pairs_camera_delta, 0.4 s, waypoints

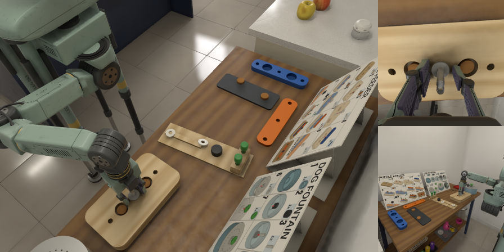R -167 197 853, 7 60 80, -66 63 -41, 43. Base. Camera 1689, -8 -60 -80

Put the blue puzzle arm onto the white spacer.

position x=-3 y=-20 z=-25 rotation rx=+0.0 ry=+0.1 rz=+0.0 grip=+27
